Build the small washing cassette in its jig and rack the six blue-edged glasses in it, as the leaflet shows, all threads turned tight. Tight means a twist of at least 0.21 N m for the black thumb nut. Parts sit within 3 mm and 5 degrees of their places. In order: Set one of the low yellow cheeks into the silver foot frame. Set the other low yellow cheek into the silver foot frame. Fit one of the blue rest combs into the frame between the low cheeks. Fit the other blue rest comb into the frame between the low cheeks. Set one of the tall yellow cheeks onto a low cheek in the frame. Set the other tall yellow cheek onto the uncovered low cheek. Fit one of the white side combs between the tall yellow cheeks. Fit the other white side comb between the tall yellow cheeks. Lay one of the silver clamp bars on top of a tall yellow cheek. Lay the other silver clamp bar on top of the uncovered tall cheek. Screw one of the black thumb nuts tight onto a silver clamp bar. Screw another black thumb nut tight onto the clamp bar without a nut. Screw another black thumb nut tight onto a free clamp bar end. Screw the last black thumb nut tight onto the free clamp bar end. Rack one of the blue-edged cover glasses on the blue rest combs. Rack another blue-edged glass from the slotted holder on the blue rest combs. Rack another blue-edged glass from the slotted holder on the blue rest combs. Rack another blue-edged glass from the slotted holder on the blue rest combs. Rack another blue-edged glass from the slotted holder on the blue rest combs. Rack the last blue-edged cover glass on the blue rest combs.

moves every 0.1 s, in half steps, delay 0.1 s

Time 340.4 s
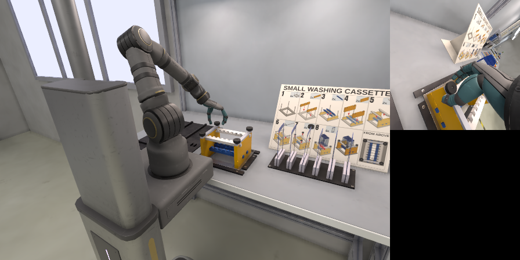C523 R517593484500600500598500482044t513511605i518567605m503567605e452502433

Rt503527496i501482496m500483494
Rt503527494i500482495m501483493
R504500500t504531488i499482494m501483492
Rt503531488i499483494m501484492
Rt501532487i499483493m501484491
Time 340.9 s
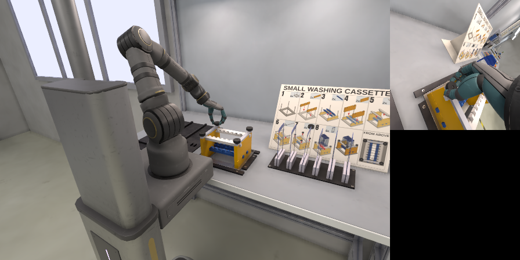C523 R517593484500600500598500482019t515524605i519555605m503555604e452502433

hold
Rt499532487
Ri497485494m500485492
hold
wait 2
R503498499500538500500
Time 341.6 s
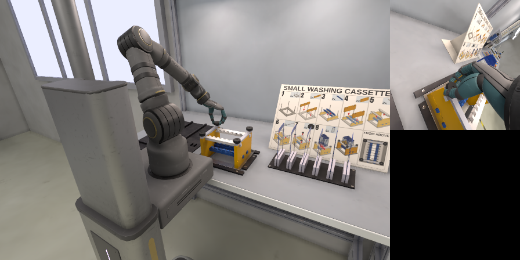C523 R517593484500600500598500482017t516525606i519554604m503555603e452502434

R503498499500578500500
R503498497500612500500e494558585
R503498497498620499500
R502498496497592501500
R500500496497556501500
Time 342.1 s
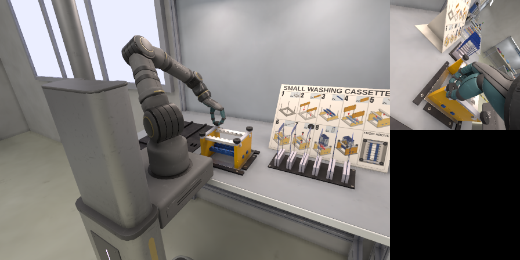C523 R517593485500600501576500435017t508524605i520551604m503557604e451509443

hold
R497498492
hold
hold
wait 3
R497498492500530500500
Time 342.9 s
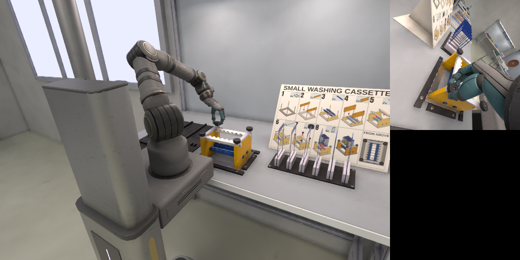C523 R518593485500600500565500424016t504525605i520550603m504557604e452513449

R497498492500552500500e519522528
R497498492500554500500
hold
hold
hold
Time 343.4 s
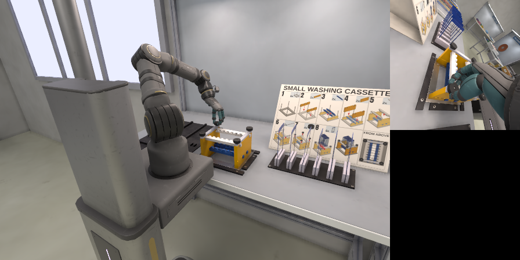C523 R518593485500600501545500411015t501526604i520549603m503557604e454516452

Rt515530489
hold
hold
Ri497491496
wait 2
Rt508516496i498495498m500490496
Rt501500500i501500500m500499500
Rt500499500i500501500m500501500
Rt501499500i500502500m500501500
Rt501499500i499502500m500502500
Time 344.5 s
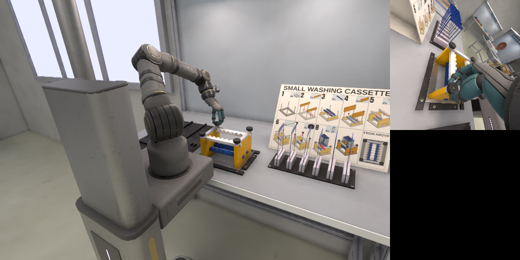C523 R518593484500600500544500410018t501524604i521551603m503559604e455516453

Rt501498500i500502500m500503500
Rt505489500i500511501m500509501
Rt508485500i499520501m501514501
Rt508489500i496519501m501511501
Rt506495500i496508500m501505500
Rt504499500i497499500m500499500
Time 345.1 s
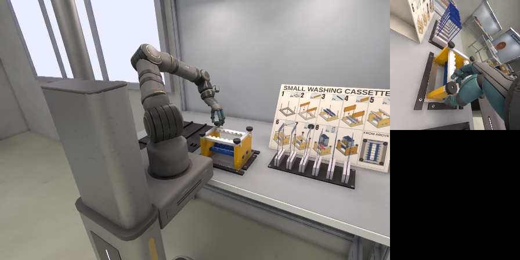C523 R517593484500600500544500410047t508511604i520570605m503572605e455516453

Ri499496500m500497500
Rt502500500m500496500
hold
R503488499m500498500
R503470499
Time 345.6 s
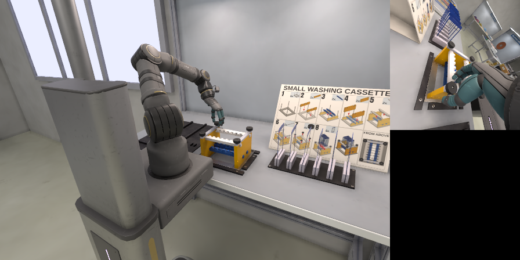C523 R517593484500600500543500410046t512510604i518568605m504569605e455516453

R503448499
R501432498
R501432498
R501442498
R502460501
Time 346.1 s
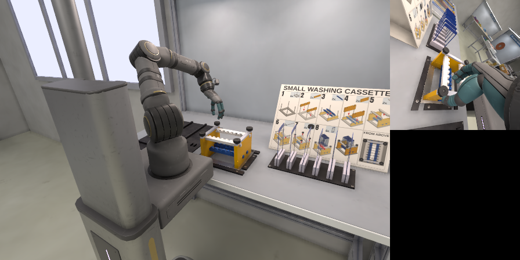C523 R517583484500600500544500410046t513510604i518568605m504568605e454513450

Re507490494
hold
hold
hold
hold
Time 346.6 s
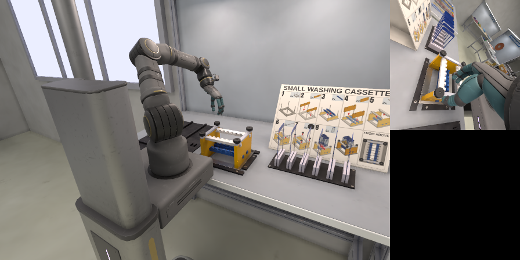C523 R517579484500600500543500410046t513510604i518568605m504568605e455511448

hold
R503496499
R504486500503498497500
R509470504507496494500
R513452505510492491500e485486478
R517432507514488487500e482482471
R521414507518486484500e478476460
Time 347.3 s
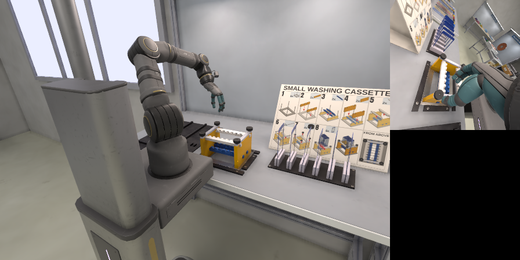C523 R518575485503600504546502411046t513510604i518568605m504568605e455510446

R524396504523484482500e479470448
R529382497526482481500e482466440
R533372490529480482500e487464429
R539368480529480482500e492462423
R546372468530480485500
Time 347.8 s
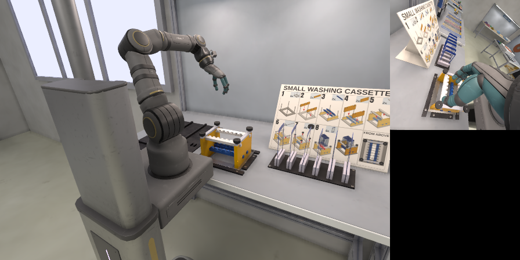C523 R523553485514597521556510418046t513510604i518568605m504568605e451504437

R556380456530482487500
R565394445528482490500e524462413
R578416435525484493500e539464414
R589442429520486498500e554468419
R599474427514488502500e565474430
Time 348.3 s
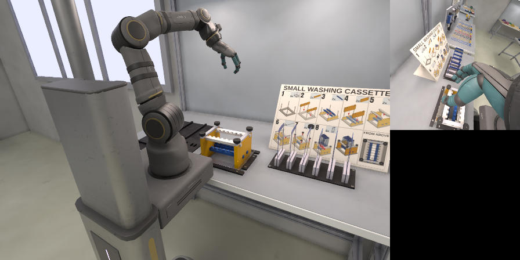C523 R534531477517590541567520429046t513510604i518568605m504568605e453497420

R605504427507488505500e572480444
R607534433499488508500e579486458
R605562436492488509500e582490472
R601582441485488509500e582496487
R593598444479488508500
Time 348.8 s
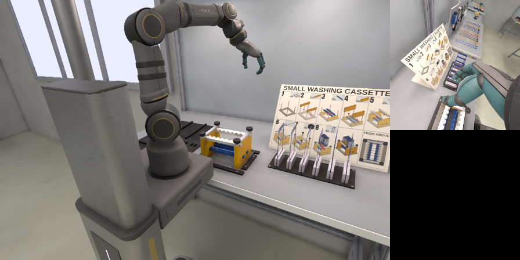C523 R554534464509589544572525435046t513510604i518568605m504568605e466493409

R583606448475488509500
R571606450470488509500
R562602452467488506500e556510532
R552592455465486505500e544512539
R544582458465486500500e533512545
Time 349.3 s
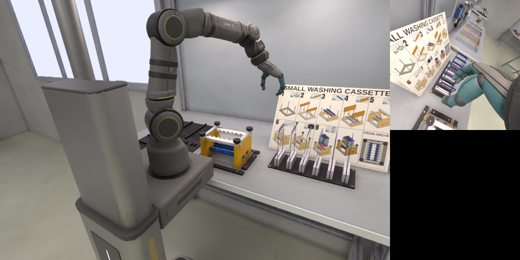C523 R568554453501596529576518437046t513510604i518568605m504568605e481493411

R537570459463486500500e527512544
R531554463467488497500e518512540
R526540470471490496500e514510534
R520530474477490497500e509510530
R517520481481492498500
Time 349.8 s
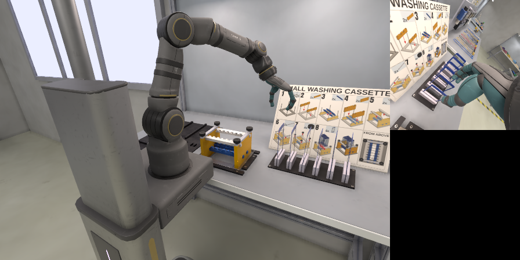C523 R574566446499600507581505442046t513510604i518568605m504568605e486496419

R511514485487494499500
hold
hold
R503500499498500499500
hold
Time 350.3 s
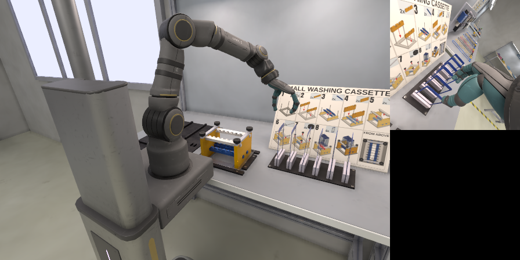C523 R576569443500600500583500444046t513510604i518568605m504568605e487497421

hold
R500502500i500499500
R500518500t500506500i500494500m500494500
R500536500t500512500i500488500m500488500
R500554500t500512500i500488500m500488500
R500562500i500493500m500496500
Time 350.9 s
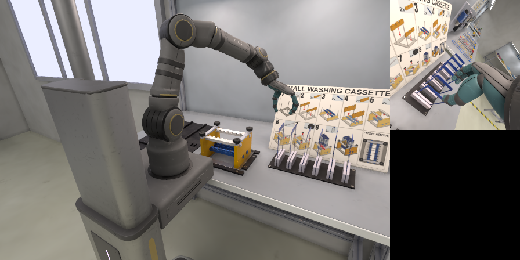C523 R576570443500600500583500444035t513515605i518563605m504563605e487497422

R500554500t501508498i500495499m500497499
R500540500t500501500i500499500m500498500
R502524501t500502500i500499500m500499500
Rt501514496i500491498m500495499
Rt500500501i500499500m500498500
